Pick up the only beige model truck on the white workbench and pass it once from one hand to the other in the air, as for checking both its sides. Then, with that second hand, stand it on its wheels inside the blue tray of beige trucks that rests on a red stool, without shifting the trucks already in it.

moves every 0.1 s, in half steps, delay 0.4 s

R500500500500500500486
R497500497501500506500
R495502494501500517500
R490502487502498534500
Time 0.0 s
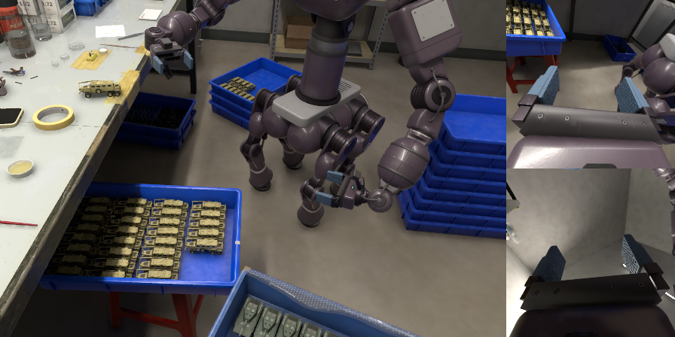C541 R448633532554511416584503554094e466624646 L571698468413514546546491589094e642624491

R486504482503498547500
R478504475505498561500
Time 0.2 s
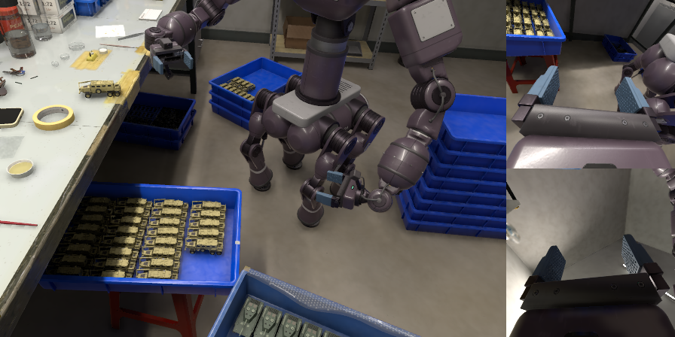C541 R448633532554511416584503554093e466624646 L571698468413514546546491589094e642624491

R474506472507496569500
R470504467506496576500
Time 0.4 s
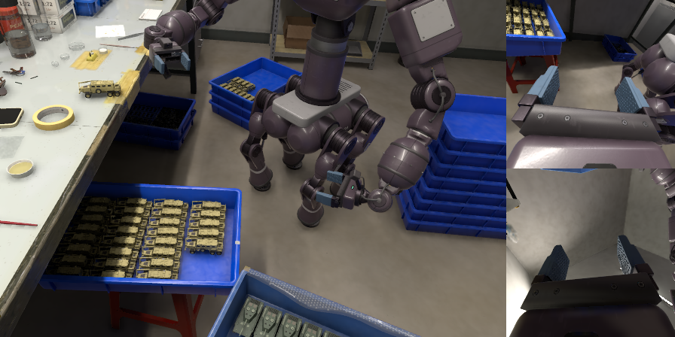C541 R448633531553515416583510554080e465623646 L571698468413514546546491589094e642624491

R467504466506496576500
R463502466506498576500
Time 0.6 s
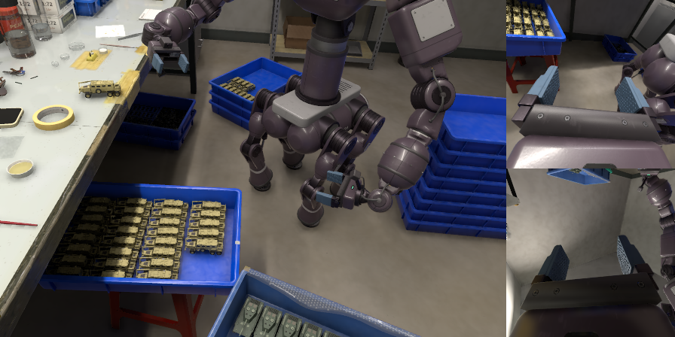C541 R446633529550526417580524555080e462621645 L571698468413514546546491589094e642624491

R460500465507498574500
R459500462507498574500
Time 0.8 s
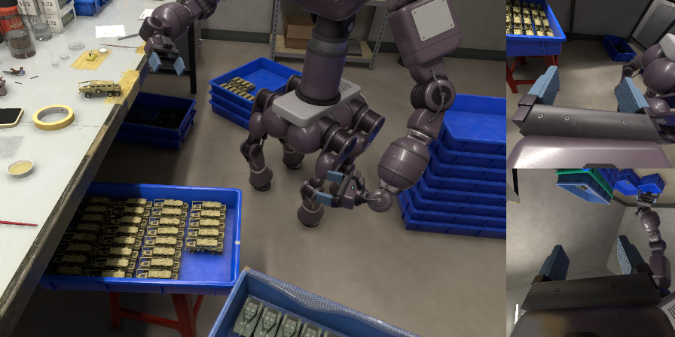C541 R443634526542540419570542557080e457617644 L571698468413514546546491589094e642624491

R458498460507496574500
R455498459510496570500
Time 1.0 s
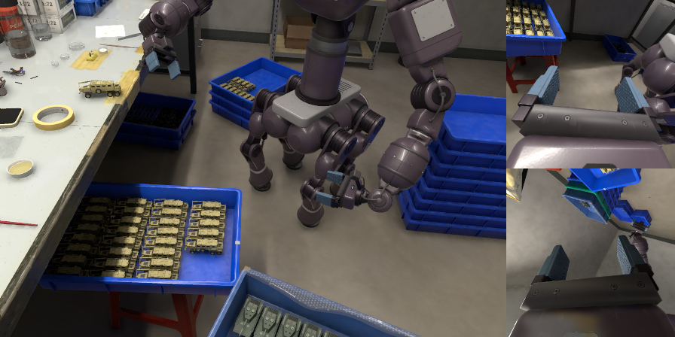C541 R440634522531551420555559559080e453614642 L571698468413514546546491589094e642624491

R453498458514496570500
R453500460520498570500
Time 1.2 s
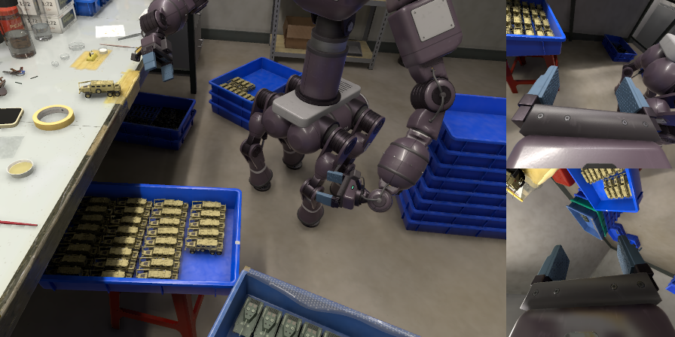C541 R436635518517560421538570561080e449610640 L571698468413514546546491589094e642624491

R457500462526498567500
R460500470535500563500
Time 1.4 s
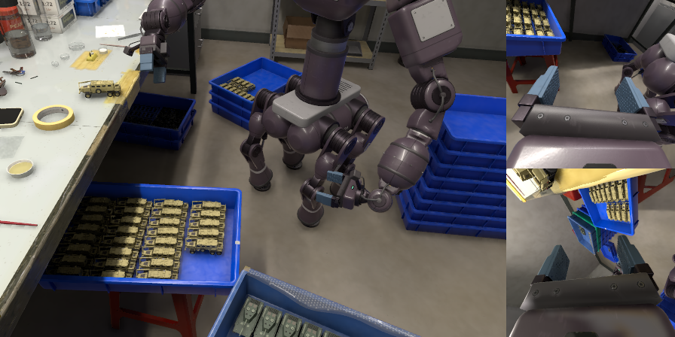C541 R431635514502564423517576563080e447608636 L571698468413514546546491589094e642624491

R465498476540504559500
R473498484542510556500e491480432
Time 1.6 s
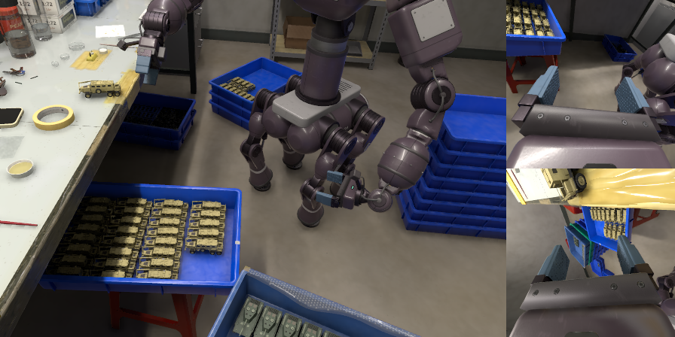C541 R426635510487567427497574567080e445607631 L571698468413514546546491589094e642624491

R477498488543514553500e493480431
R481498493542514549500
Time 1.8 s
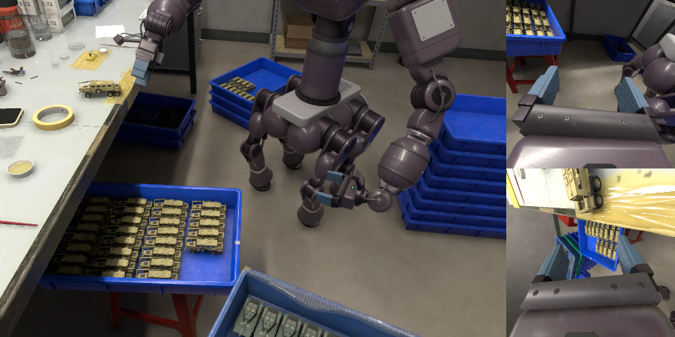C541 R422635506471568433481564574080e444607625 L571698468413514546546491589094e642624491

R487500495539514542500
R490498498530512533500
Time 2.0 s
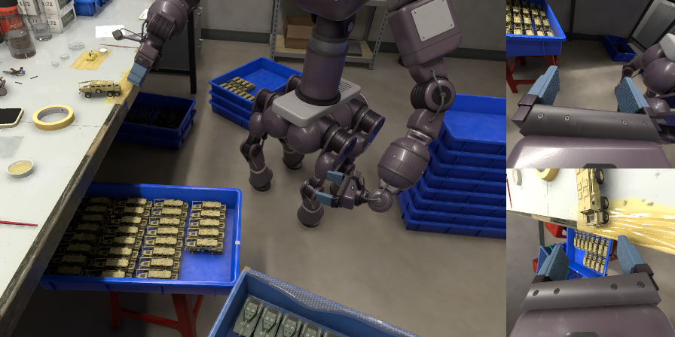C541 R419635504456570444470548583080e443605618 L571698468413514546545491589094e642624491

R493496499521510523500
R496500502513506514500
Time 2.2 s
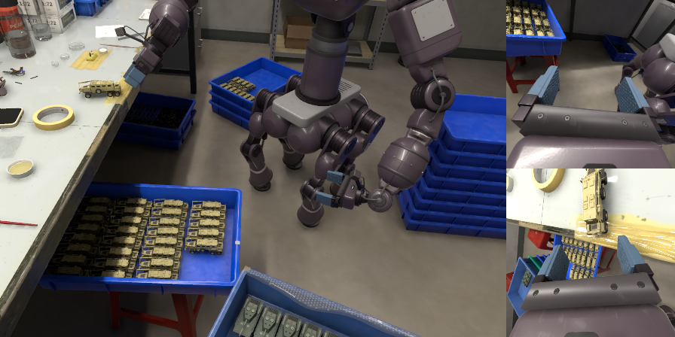C541 R416634503440568457467528590080e442603611 L571698468413514546546491589094e642624491

R498500501508504507500
hold
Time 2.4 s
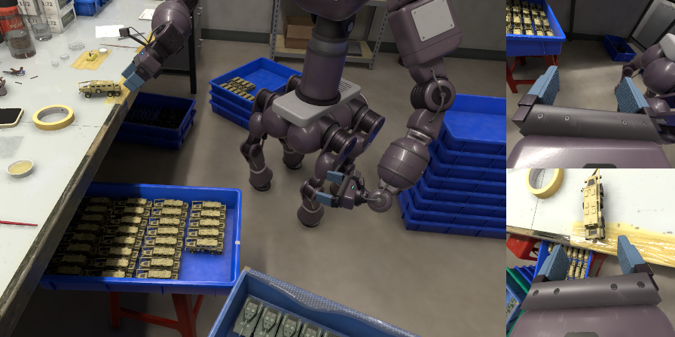C541 R415634502429563469469511594080e443602605 L571698468413514546546491589094e642624491

R499500498501500502500
hold
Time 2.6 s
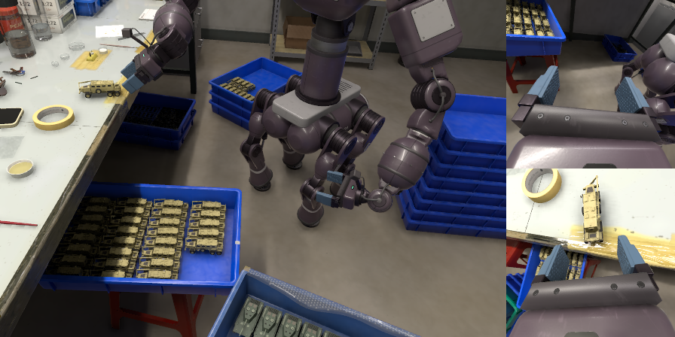C541 R415634502424560475471503596080e443601601 L571698468413514546546491589094e642624491

R500500500
hold
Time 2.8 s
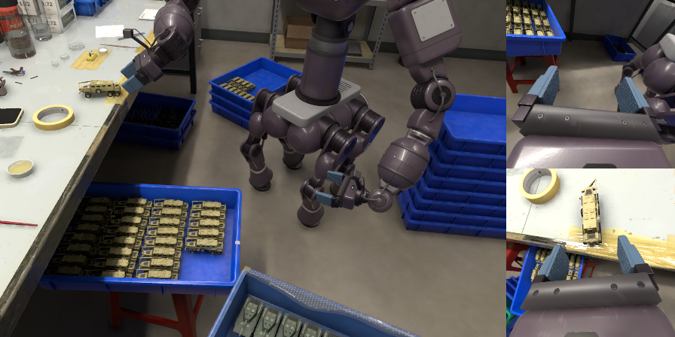C541 R414634502422558477472500596080e444601599 L571698468413514546545491589094e642624491

R493500499500502500500
R479502498500504500500
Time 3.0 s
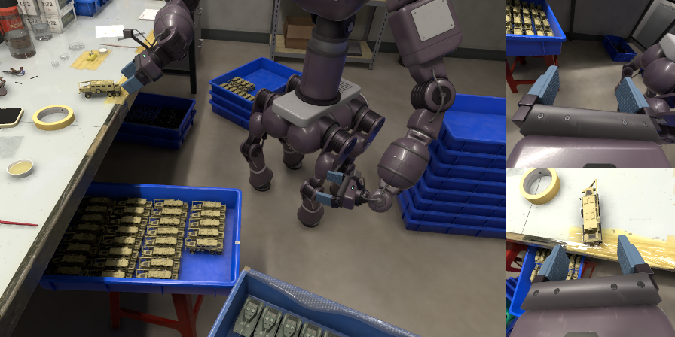C541 R414634502422558477472500596080e444601599 L571698468413514546546491589094e642624491

R465504496500504500500
R456510494500506500500e496488486
R456514494500506500500
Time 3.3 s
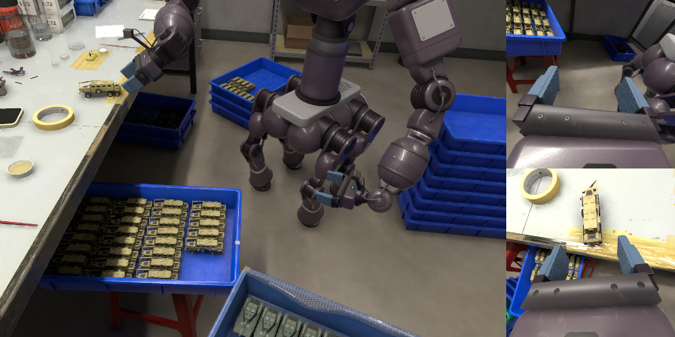C541 R414634502422558477472500596080e444601599 L571698468413514546546491589094e642624491

R462516493500504500460
R472514495500502500460
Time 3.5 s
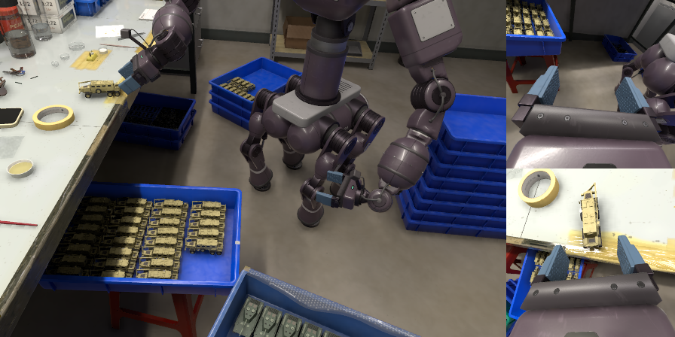C541 R412634502421558478473500596080e444601598 L571698468413514546546491589094e642624491

R481510497500502500460
R492506497
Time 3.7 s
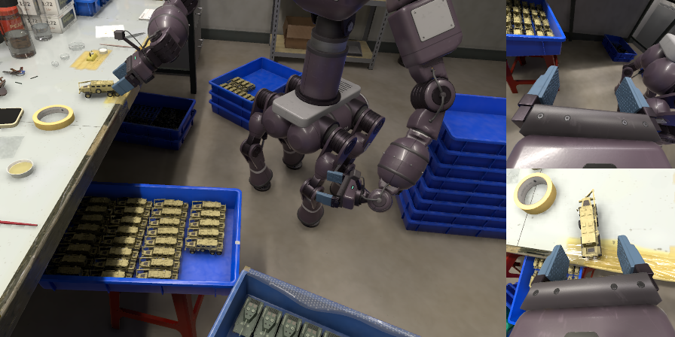C541 R407636501421558480476500597080e444600597 L571698468413514546546491589094e642624491

R497502499500500500460
hold
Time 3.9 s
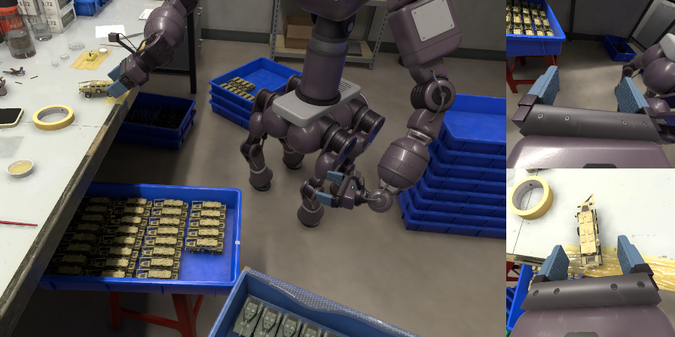C541 R403637500421558481477500597080e444599595 L571698468413514546546491589094e642624491

hold
hold
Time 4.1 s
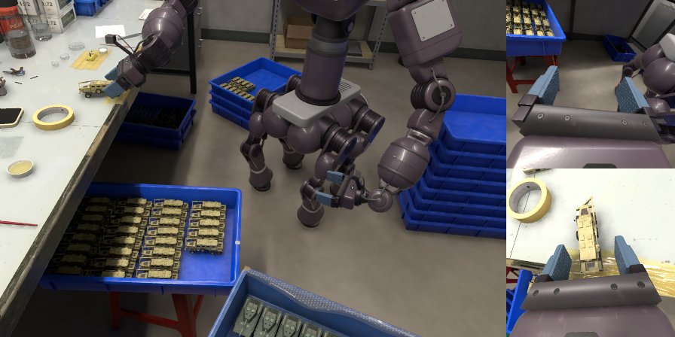C541 R401638500421558482477500597064e444599594 L571698468413514546546491589094e642624491

hold
R500500500499500498496
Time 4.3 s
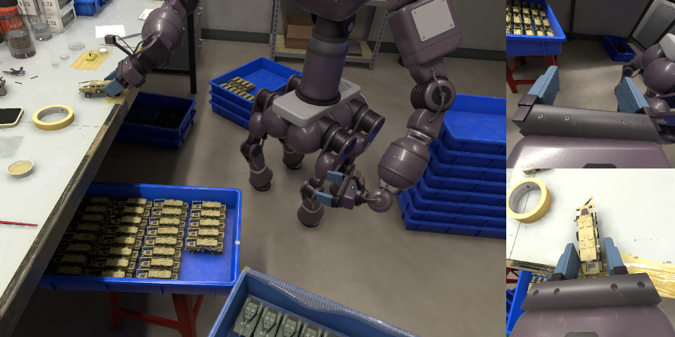C541 R401638500421558482477500597036e444599594 L571698468413514546546491589094e642624491

R502496499 L497498499497500499476
R505482498500498500500 L489492496492502497500
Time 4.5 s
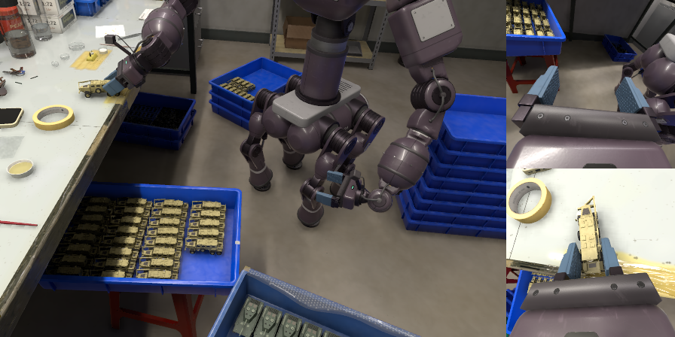C541 R401638500421558482477500597035e444599594 L571698468413514546546491589094e642624491

R510464493497494503500 L478482490483504497500
R521452484493482510500 L463470481472506495500
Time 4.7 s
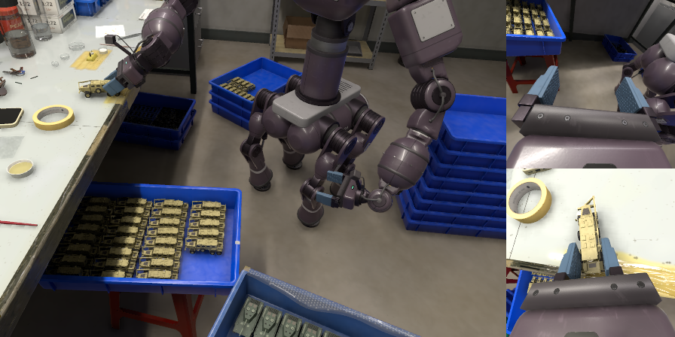C541 R401638500421558482477500597034e444599594 L571698468413514546546491589094e642624491

R532454475491466515500 L450462476464506492500
R545462464490452517500e482486534 L436448470457508491500
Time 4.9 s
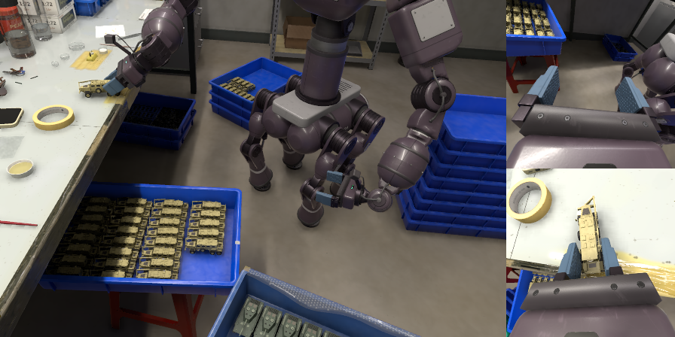C541 R402638500421559481477500597034e444599594 L570698468413515546546492589094e642624491

R553470457490442517500e482484532 L426440467453508493500
R564480447493438514500e484484523 L422434463452508495500
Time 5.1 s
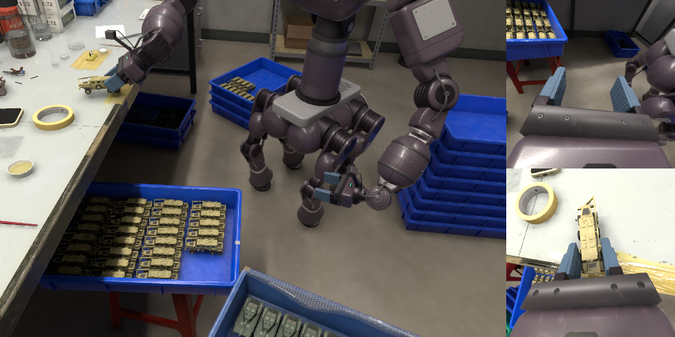C541 R403633499421557478474501597034e443599595 L568696467414520547547497588070e644623490

R575490442499436513500e487484510 L423434465456508495500
R583496436506434513500e489478494 L419428462462508497500
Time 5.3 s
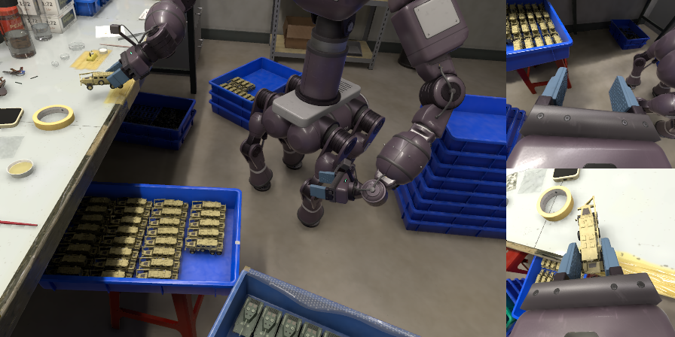C541 R407629496421551465461502592034e442598598 L562692464416529545549508587070e646620487

R591500435510436513500e490470478 L419426462465508500500
R597506432517438514500e493462459 L420426464470508502500
